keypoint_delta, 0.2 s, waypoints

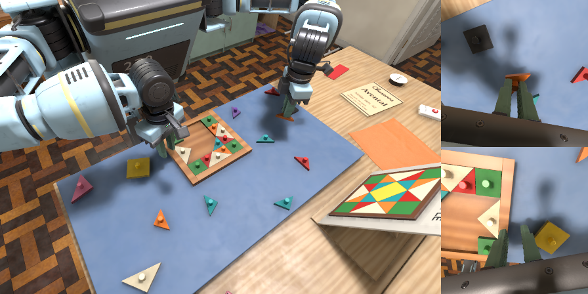R -120 493 386, 0 100 0, -55 0 -83, 22. L 223 483 536, 0 100 0, 7 0 -100, 11. Base. Camera 578, 3 78 63, 100 -4 0

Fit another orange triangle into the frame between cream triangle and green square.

R498500450502499499496499503 L464499481493501511501501490 B499500500
